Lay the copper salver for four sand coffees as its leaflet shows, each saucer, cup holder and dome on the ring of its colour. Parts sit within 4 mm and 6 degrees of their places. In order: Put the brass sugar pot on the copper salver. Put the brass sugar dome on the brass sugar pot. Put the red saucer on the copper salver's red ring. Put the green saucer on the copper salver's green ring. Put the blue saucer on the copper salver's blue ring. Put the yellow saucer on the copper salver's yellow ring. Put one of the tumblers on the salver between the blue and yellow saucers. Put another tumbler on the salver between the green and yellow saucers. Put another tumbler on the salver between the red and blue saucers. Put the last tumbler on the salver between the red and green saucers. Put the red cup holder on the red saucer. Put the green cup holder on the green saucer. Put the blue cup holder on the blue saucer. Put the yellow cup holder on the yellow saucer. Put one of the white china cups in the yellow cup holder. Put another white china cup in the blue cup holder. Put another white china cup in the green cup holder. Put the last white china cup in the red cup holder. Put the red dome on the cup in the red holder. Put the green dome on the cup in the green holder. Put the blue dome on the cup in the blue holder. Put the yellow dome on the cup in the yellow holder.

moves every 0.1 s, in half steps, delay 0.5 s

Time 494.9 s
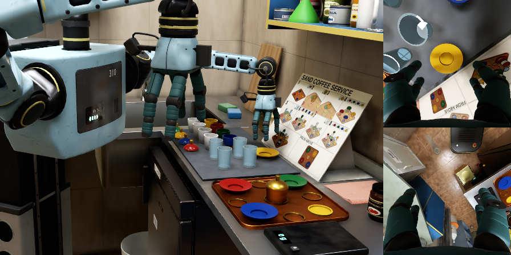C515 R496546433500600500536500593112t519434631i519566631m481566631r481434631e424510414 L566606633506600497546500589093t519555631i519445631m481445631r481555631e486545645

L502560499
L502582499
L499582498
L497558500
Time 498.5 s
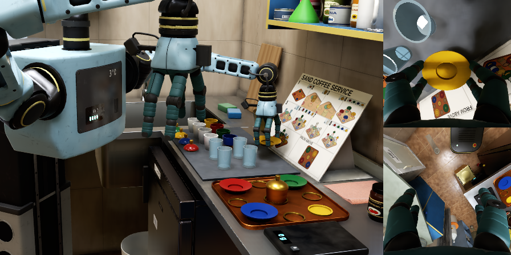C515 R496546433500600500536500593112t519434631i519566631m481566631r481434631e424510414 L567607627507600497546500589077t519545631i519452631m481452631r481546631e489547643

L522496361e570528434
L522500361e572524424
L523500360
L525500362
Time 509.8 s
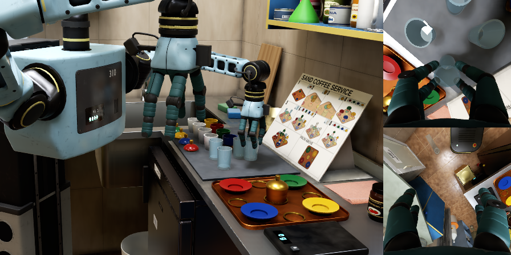C515 R496546433500600500536500593112t519434631i519566631m481566631r481434631e424510415 L551602602500600500546500589028t519522631i519478631m481478631r481521631e488546644

L523486363
L522492361
L523496363
L525500362e561500386
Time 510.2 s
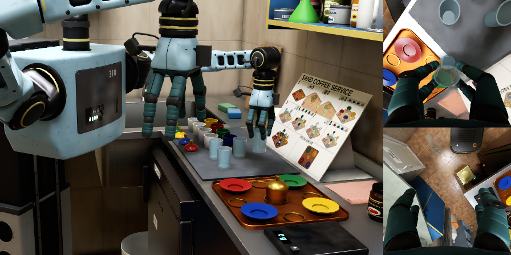C515 R496546433500600500536500593112t519434631i519566631m481566631r481434631e424510415 L555592582500600500546500589027t519521631i519478631m481479631r481521631e504552634

L523506363e551492384
L524514364e541490381
L523528369e532496379
L522544377
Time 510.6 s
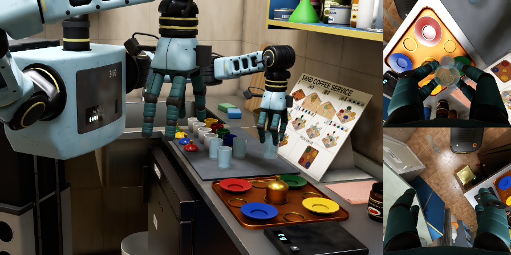C515 R496546433500600500536500593112t519434631i519566631m481566631r481434631e424510415 L560590559499600500546500589027t519521630i519478631m481479631r481521631e518555616

L517568402
L511586433
L506586466
L501570489
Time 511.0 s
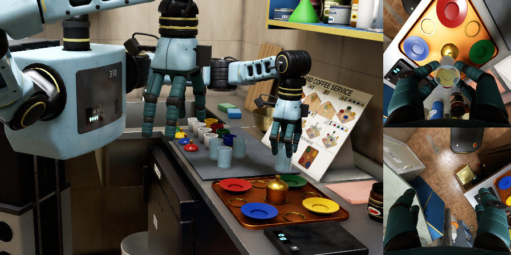C515 R496546433500600500536500593112t519434631i519566631m481566631r481434631e424510414 L564592535499600501546500589027t519521631i519478631m481479631r481521631e526554596

L498544501
hold
hold
L500500503
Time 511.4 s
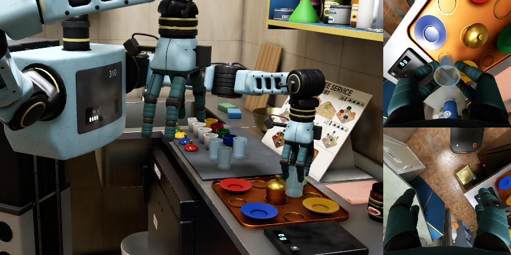C515 R496546432500600500536500593112t519434631i519566631m481566631r481434631e424510414 L567603519499600501546500589027t519521631i519478631m481479631r481521631e527558583

hold
hold
L500508503
L501516504
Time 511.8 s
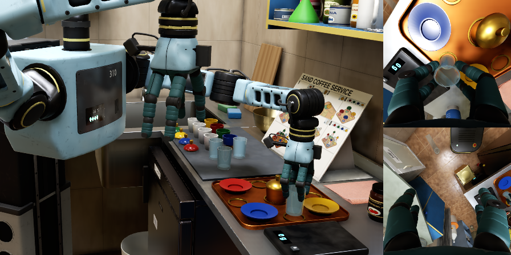C515 R496546433500600500536500593112t519434631i519566631m481566631r481434631e424510414 L568611518500600500546500589027t519521631i519478631m481479631r481521631e527560583

L503520503
L501516502
L498508501
hold
hold
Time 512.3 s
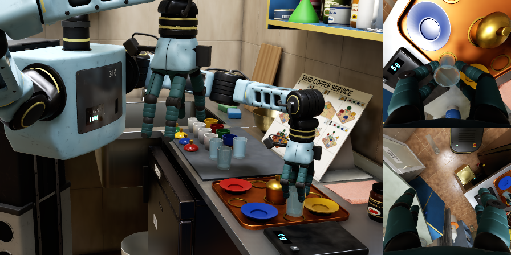C515 R496546433500600500536500593112t519434631i519566631m481566631r481434631e424510414 L568612518500600500546500589027t519521631i519478631m481479631r481521631e527561583

L497500503500502500500t500496499i500506498m500507498r500494498
Lt500501500i500501500m500501500r500499500
Lt500502500i500498500m500498500r500502500
L498500501500502500500t500504500i500496500m500496500r500504500
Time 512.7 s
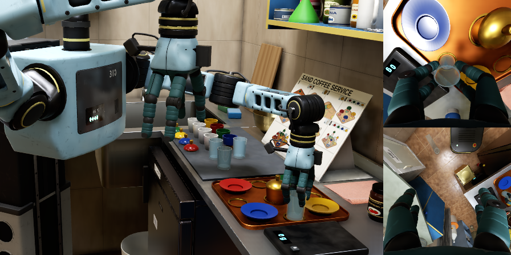C515 R496546433500600500536500593112t519434631i519566631m481566631r481434631e424510414 L568614518500600500546500589027t519521631i519478631m481479631r481521631e526561583

Lt500510500i500489500m500488500r500511500
L498498501t500513500i500487500m500485500r500514500
L497482503t500509500i500491500m500490500r500510500
L495466507500498500500r500505500
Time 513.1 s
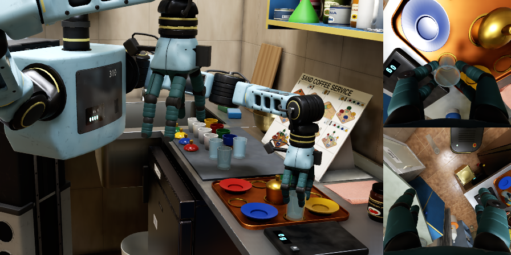C515 R496546433500600500536500593112t519434631i519566631m481566631r481434631e424510414 L568614518500600500547500588030t519523631i519477631m481478631r481523631e526561583

L486448527
L476440552
L460448583
L450466608
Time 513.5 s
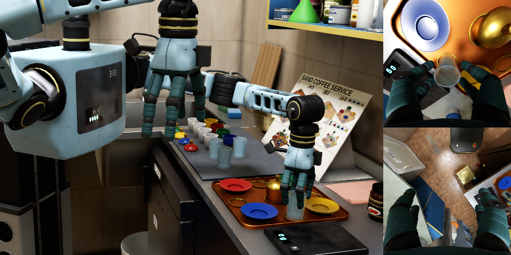C515 R496546433500600500536500593112t519434631i519566631m481566631r481434631e424510414 L568614518500600500547500588053t519535631i519466631m481465631r481534631e526561583

L444484623
L441494628
L439498630
L438500628
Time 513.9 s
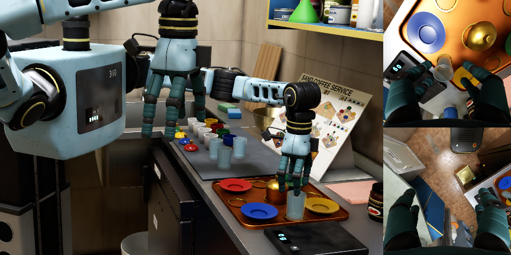C515 R496546432500600500536500593112t519434631i519566631m481566631r481434631e424510414 L565605525501600500547500588055t519536631i519465631m481464631r481536631e526559592

L438500628
L439500627
L439500627
L439500627
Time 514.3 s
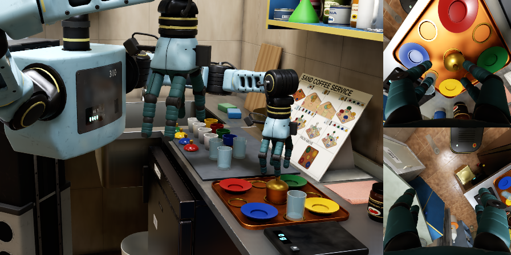C515 R496546433500600500536500593112t519434631i519566631m481566631r481434631e424510414 L555603546501600499546500589055t519536631i519465631m481464631r481536631e519558614

L438500628
L438500628
L440504624
L445506615e383454538
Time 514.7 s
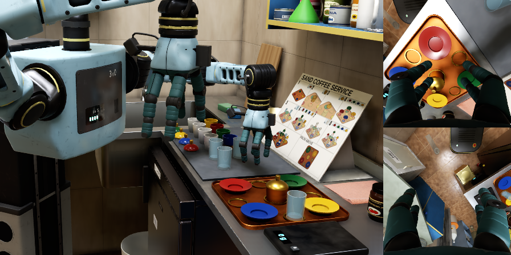C515 R496546433500600500536500593112t519434631i519566631m481566631r481434631e424510414 L545603567501600499547500589055t519536631i519465631m481464631r481536631e504554633

L457516589e412468522
L469520560
L485518531
hold
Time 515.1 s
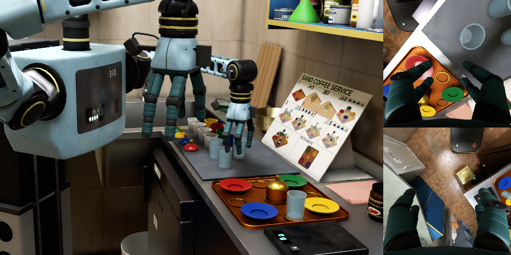C515 R496546433500600500536500593112t519434631i519566631m481566631r481434631e424510414 L535603589501600499547500588055t519536631i519465631m481464631r481536631e483544646

L495502504
hold
hold
hold
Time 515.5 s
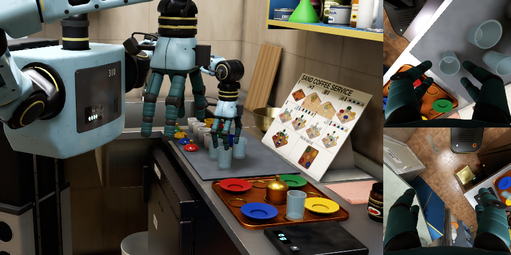C515 R496546433500600500536500593112t519434631i519566631m481566631r481434631e424510414 L529606601500600499547500589055t519536631i519465631m481464631r481536631e470540649

L499514498t499495500i500505500m500505500r500495500
L500528500
L500532500t500495500i500505500m500505500r500495500
L498528501t500495500i500505500m500505500r500495500
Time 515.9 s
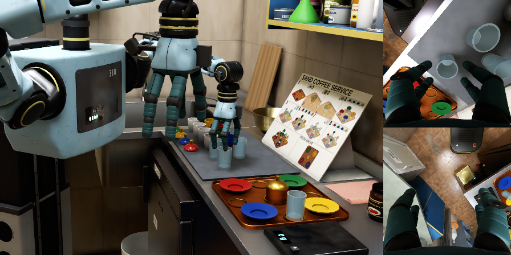C515 R496546433500600500536500593112t519434631i519566631m481566631r481434631e424510414 L529607602500600500546500589055t519536631i519465631m481464631r481536631e470539649

L497518500t500495500i500505500m500505500r500495500
L497510500t500495500i500505500m500505500r500495500
Lt500496500i500505500m500505500r500495500
Lt500496500i500505500m500506500r500495500
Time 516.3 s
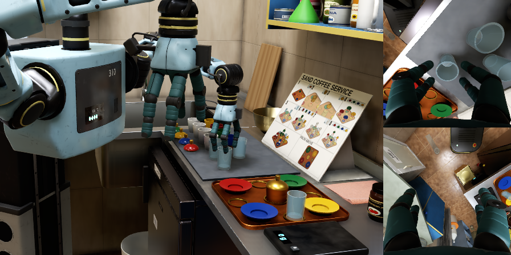C515 R496546433500600500536500593112t519434631i519566631m481566631r481434631e424510414 L529610602500600500547500589046t518531631i519469631m481468631r481532631e471540649

Lt500496500i500505500m500506500r500494500
Lt500496500i500505500m500506500r500495500
Lt500501500i500501500m500501500r500498500
Lt500497499i500505498m500506498r500495498
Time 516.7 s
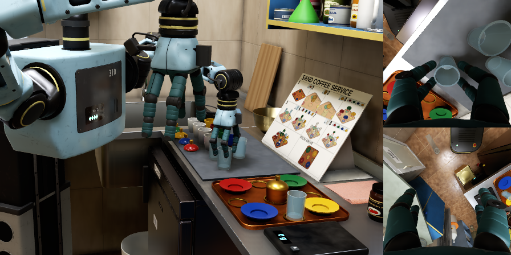C515 R496546433500600500536500593112t519434631i519566631m481566631r481434631e424510414 L529613602500600500547500589035t518525631i519474631m481474631r481526631e471540649

Lt500494498i500510496m500511496r500490496
L499498498t500491497i500514495m500515495r500486495
L499484498m500513496
L502466496t500492498i500512497
L512438487
L526420475
L546414456
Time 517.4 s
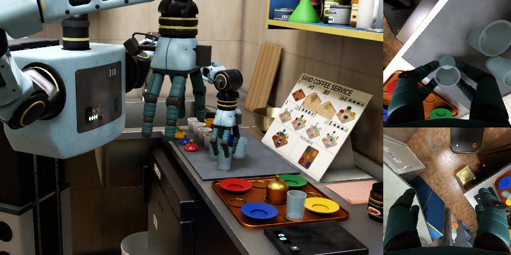C515 R496546433500600500536500593112t519434631i519566631m481566631r481434631e424510414 L529613602500600500547500589028t519522630i519479630m481479631r481522631e471540649

L566422439
L583440425
L592456417
L596472412
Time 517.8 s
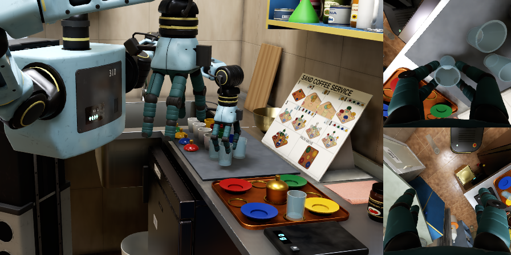C515 R496546433500600500536500593112t519434631i519566631m481566631r481434631e424510414 L530606601500600500547500589027t519522630i519479631m481479631r481522631e473540649

L596482409
L596492409
L597500408
L597508408
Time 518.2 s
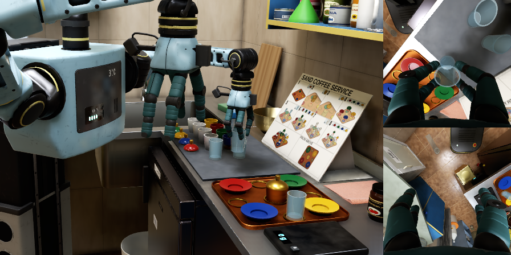C515 R496546433500600500536500593112t519434631i519566631m481566631r481434631e424510414 L542594591499600500547500589027t519522630i519479631m481479631r481522631e491547643

L597518410
L594532413e563504389
L588546418e552508388
L575564431e537512401
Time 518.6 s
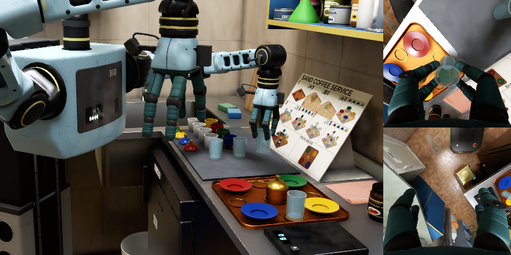C515 R496546433500600500536500593112t519434631i519566631m481566631r481434631e424510414 L559591576499600500546501589027t519522630i519479631m481479631r481521631e510553627

L557576447
L535576468
L517562483
L506538495
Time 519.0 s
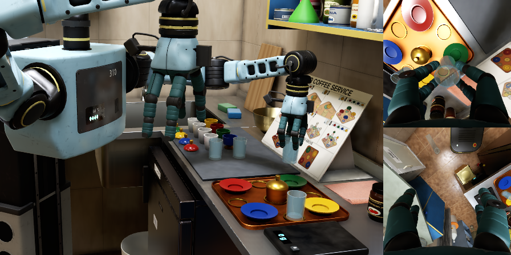C515 R496546433500600500536500593112t519434631i519566631m481566631r481434631e424510414 L576595561498600500547501589027t519522630i519479631m481479631r481521631e522555608

L502518499
hold
hold
hold
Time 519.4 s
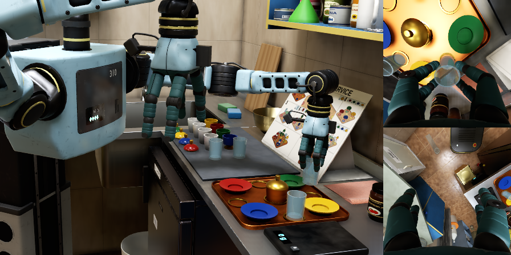C515 R496546433500600500536500593112t519434631i519566631m481566631r481434631e424510414 L586607552498600500546501589027t519522630i519479631m481479631r481521631e525559597

L498508501
L497518503
L497520503
L498516501
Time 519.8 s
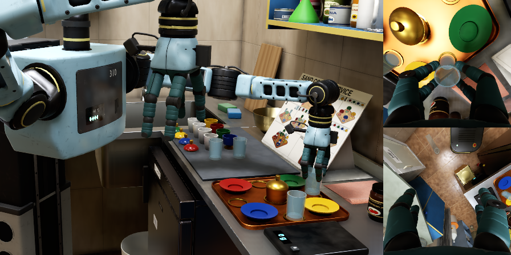C515 R496546433500600500536500593112t519434631i519566631m481566631r481434631e424510414 L587611551500600500547500589027t519522630i519479631m481479631r481521631e525559597

hold
L497502500
hold
hold
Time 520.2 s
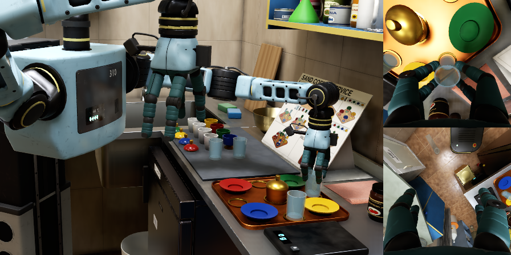C515 R496546433500600500536500593112t519434631i519566631m481566631r481434631e424510414 L587613551500600500547500589027t519522630i519479631m481479631r481521631e525560597

hold
L497500500500498500500t500496499i500506498m500507498r500494498
Lt500501500i500499500m500499500r500500501
Lt500502500i500498500m500498500r500502500
L498500501500498500500t500504500i500496500m500496500r500504500
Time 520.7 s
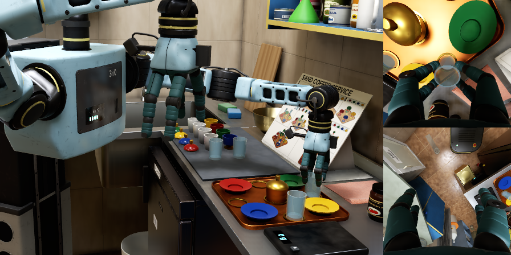C515 R496546433500600500536500593112t519434631i519566631m481566631r481434631e424510414 L587614552500600500547500589027t519522630i519479631m481479631r481521631e525561597

Lt500510500i500488500m500488500r500510499
L497498503t500514500i500487500m500487500r500514499
L496484501t500509500i500490500m500490500r500510500
L494468505500502500500i500495500r500505500
L485450523t500500501
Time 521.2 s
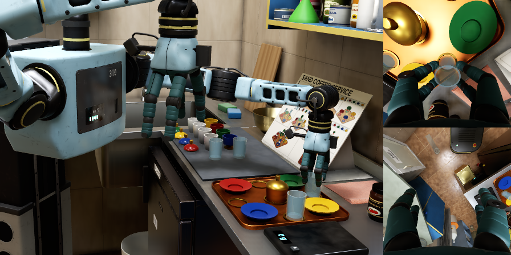C515 R496546433500600500536500593112t519434631i519566631m481566631r481434631e424510414 L587614551500600500546500589032t519525630i519476631m481476631r481524631e525561597

L473442546
L457450576
L443466600
L435482615
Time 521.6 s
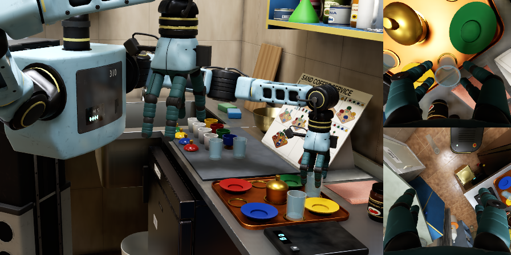C515 R496546433500600500536500593112t519434631i519566631m481566631r481434631e424510414 L587612552500600500545500589055t519536630i519465631m481465631r481536631e525560597

L433492619
L434498621
L432500620
L432500620
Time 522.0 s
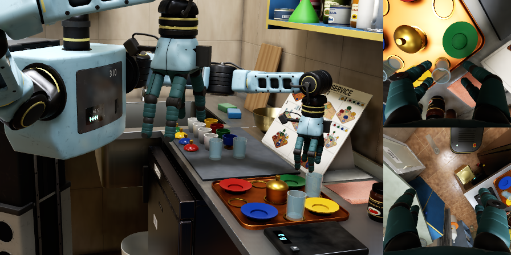C515 R496546433500600500536500593112t519434631i519566631m481566631r481434631e424510414 L581604562501600500546500589056t519536631i519464631m481464631r481536631e521558610

L432498620
L433498619
L432498620
L432500618
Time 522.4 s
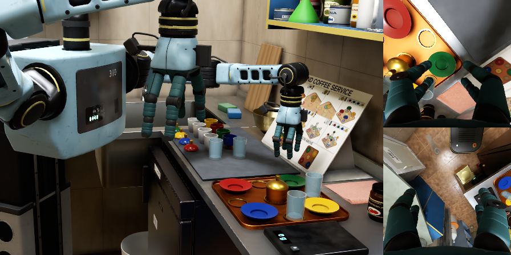C515 R496546433500600500536500593112t519434631i519566631m481566631r481434631e424510414 L570603582501600500546500589056t519536631i519464631m481464631r481536631e508555629

L432500618
L435502612e406458532
L440504606e414466522
L453512581
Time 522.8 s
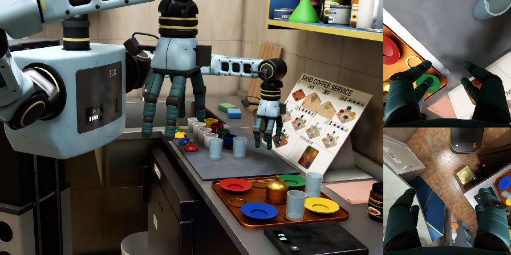C515 R496546433500600500536500593112t519434631i519566631m481566631r481434631e424510414 L558603603501600500546500589056t519536631i519464631m481464631r481536631e492548642

L467520557
L482518528
hold
hold
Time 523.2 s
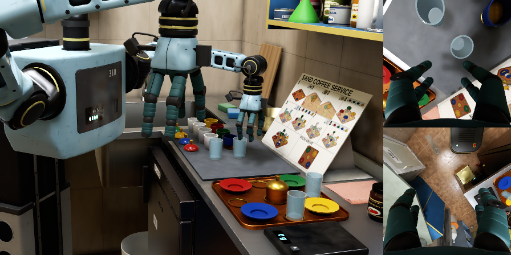C515 R496546433500600500536500593112t519434631i519566631m481566631r481434631e424510414 L547604622500600500546500589056t519536631i519464631m481464631r481536631e475541648

hold
hold
L497512500t500495500i500505500m500505500r500495501
L499526498
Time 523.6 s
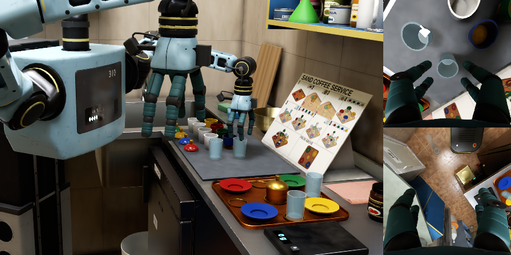C515 R496546433500600500536500593112t519434631i519566631m481566631r481434631e425510415 L543607629500600500546500589056t519536631i519464631m481464631r481536631e470539649

L499532498t500495499i500505500m500505500r500495500
L499526498t500494500i500505500m500505500r500495500
L497518500t500495500i500505500m500505500r500495500
Lt500495500i500505500m500505500r500495500
Lt500495500i500505500m500505500r500495500
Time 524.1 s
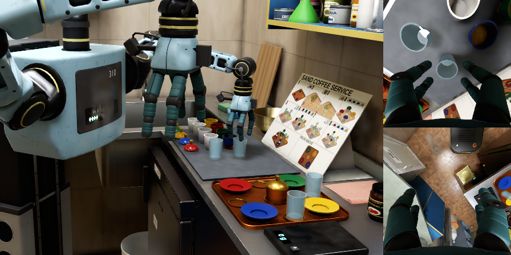C515 R496546433500600500536500593112t519434631i519566631m481566631r481434631e424510415 L543608629500600500546500589051t519534631i519466631m481466631r481534631e471539649

L499500498t500495500i500505500m500505500r500495500
Lt500495500i500505500m500505500r500495500
Lt500495500i500505500m500505500r500495500
Lt499500500i500501500m500501500r500495500
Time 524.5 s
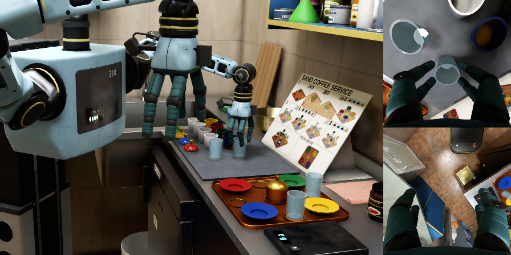C515 R496546433500600500536500593112t519434631i519566631m481566631r481434631e424510415 L543613629499600500546500589039t519527631i519472631m481471631r481528631e472539649

Lt500498499i500502499m500502499r500498499
Lt500495498i500508498m500508498r500494498
L497496500t500491497i500513496m500513496r500489496
L496482498t500493498i500511497m500511497r500491497
